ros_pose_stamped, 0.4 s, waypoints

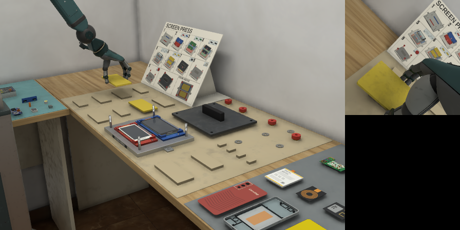R 72 -609 74, 0 -2 -100, -1 -100 2, 68, tips 15 4 124, 21 87 125, 4 88 125. Base. Camera -1517 79 568, 80 -48 -36, -53 -85 -3
pose: {position: {x: 0.0719, y: -0.6092, z: 0.0745}, orientation: {x: 1.000, y: -0.003, z: 0.000, w: 0.009}}
gripper: {position: 0.0681}
thumb: {thumb_x: 0.0153, thumb_y: 0.0044, thumb_z: 0.1244}
index: {index_x: 0.0212, index_y: 0.0874, index_z: 0.1255}
middle: {middle_x: 0.0040, middle_y: 0.0875, middle_z: 0.1255}
base: {forward: 0.0000, left: 0.0000, turn_left: 0.000}

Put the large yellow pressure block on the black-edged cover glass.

pose: {position: {x: 0.0745, y: -0.5604, z: 0.0879}, orientation: {x: 1.000, y: -0.002, z: 0.001, w: 0.007}}
gripper: {position: 0.0535}
thumb: {thumb_x: 0.0153, thumb_y: 0.0124, thumb_z: 0.1245}
index: {index_x: 0.0211, index_y: 0.0830, index_z: 0.1256}
middle: {middle_x: 0.0040, middle_y: 0.0846, middle_z: 0.1252}
base: {forward: 0.0001, left: 0.0000, turn_left: 0.000}
